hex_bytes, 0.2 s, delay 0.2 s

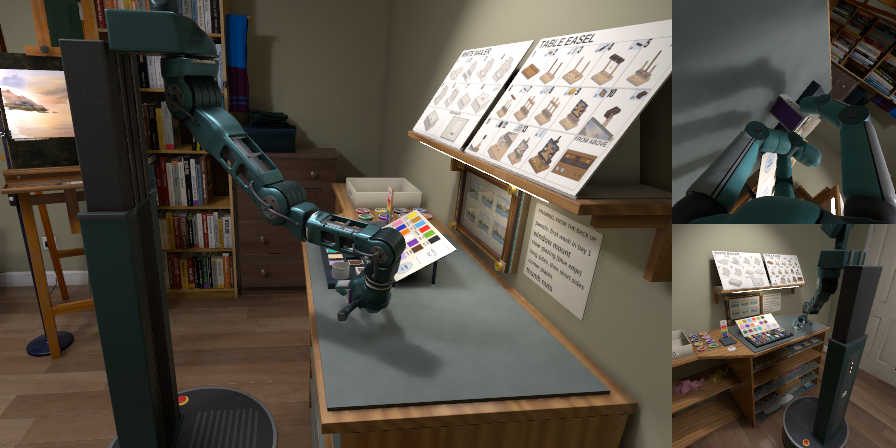R 63 507 929, -26 57 78, -19 -82 54, 42, tips 0 30 107, 25 15 152, -26 15 153. Base. Camera 1361, 1 32 95, 100 -3 0

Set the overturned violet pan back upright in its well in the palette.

800800800800800800B8F8008008007E07ED8078247E5801800800800
